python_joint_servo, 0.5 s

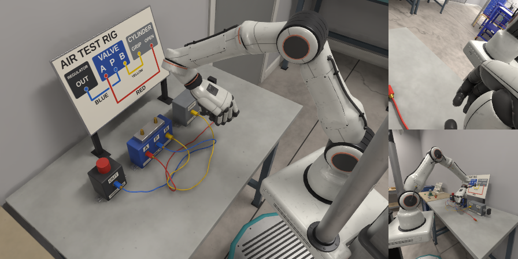R joints -30 30 94 -47 114 137, 476 164 93, 4 -8 -100, -77 -63 2, 14, tips 24 41 155, 24 92 156, 9 62 105, -14 57 94, -31 56 84. Torso joints 530. Base. Camera -209 670 957, 58 -34 -74, -51 -86 0
arm.servo_j([-0.521, 0.520, 1.649, -0.823, 1.986, 2.396])
arm.gripper.move(0.014)
arm.move_thumb(0.024, 0.041, 0.155)
arm.move_index(0.024, 0.092, 0.156)
arm.move_middle(0.009, 0.062, 0.105)
arm.move_ring(-0.014, 0.057, 0.094)
arm.move_little(-0.031, 0.056, 0.084)
torso.move(0.530)
base.move(0.000, 0.000, 0.000)

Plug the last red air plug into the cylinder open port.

arm.servo_j([-0.211, 0.684, 1.492, -0.680, 1.975, 2.480])
arm.move_index(0.024, 0.092, 0.157)
arm.move_little(-0.030, 0.056, 0.085)
